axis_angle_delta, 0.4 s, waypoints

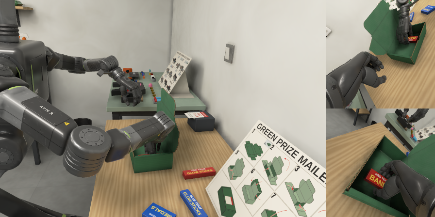R 484 -84 800, 0 0 -100, -5 100 0, 50, tips 15 14 124, 21 79 125, 4 79 125, -12 80 122, -27 81 109. L 431 190 941, 12 -8 -99, -81 57 -15, 22, tips 15 -29 124, 21 -65 125, 4 -65 125, -12 -65 121, -28 -67 109. Base. Camera 342 -895 1325, 21 91 -35, 98 -21 4

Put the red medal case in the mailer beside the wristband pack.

right position: -0.2 -0.6 8.5; rotation: 0.19 -0.04 -0.98 3.6; gripper: 5.0; thumb: 0.0 0.0 0.0; index: 0.0 0.0 0.0; middle: 0.0 0.0 0.0; ring: 0.0 0.0 0.0; little: 0.0 0.0 0.0
left position: 0.0 0.0 0.0; rotation: 0.72 -0.69 0.01 0.1; gripper: 2.2; thumb: 0.0 0.1 -0.1; index: 0.0 0.1 0.0; middle: 0.0 0.0 0.0; ring: 0.0 0.0 0.0; little: 0.0 0.0 0.0
base: 0.0 0.0 0.0
